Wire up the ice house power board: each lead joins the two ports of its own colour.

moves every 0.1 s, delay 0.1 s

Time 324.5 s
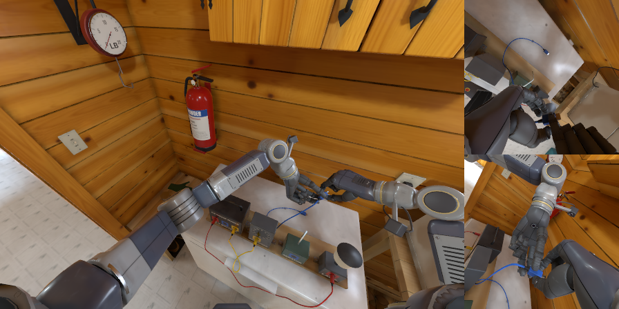C542 R577612327483594529436467569001t517536624i517558625m507545562r490543556l478542551e605615232 L572615326584524451510405470022t515471625i524435625m506435626r490460566l478461560e466598304 E500542

Lt500495500i500505500m500506500
Rt501517494 Lt500495500i500505500m500506500
Lt500499500m500506500
Lt500498499i499502499m500502499
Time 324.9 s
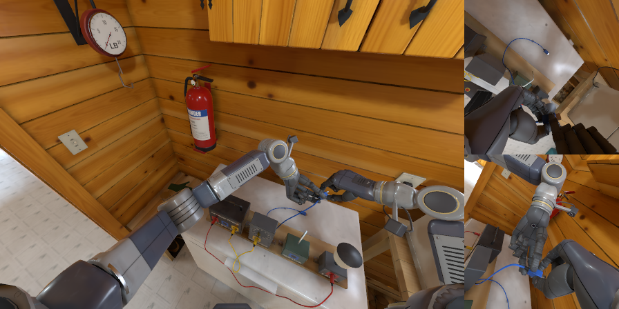C542 R577613327483594529436467569001t517536624i517558625m507545562r490543556l478542551e605615232 L572615326584525451510405470012t515467625i524440626m506441626r490460566l478461560e466598304 E500542

Lt501485495i498507497m500506496r500500499l500500499
Lt503472489i498512495m499511494r500500497l501500497
Lt504465483i497517493m499516491
Lt504466484r500500497l501499497
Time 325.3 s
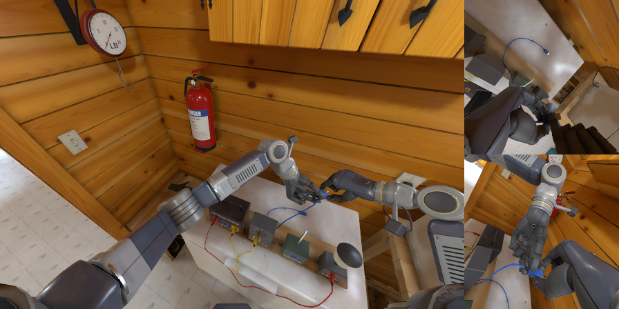C542 R577612327483594529436467569001t516536624i517558625m507545562r490543556l478542551e605615232 L572615326584524451510405470009t515466624i524441625m507443625r490460564l479461558e466598304 E500542

Lr500500497l501499497
Lm495515492
Lt503473489i497514495m495512494r500500497l500500498
Lt503475491i497513496m497512495l500500498
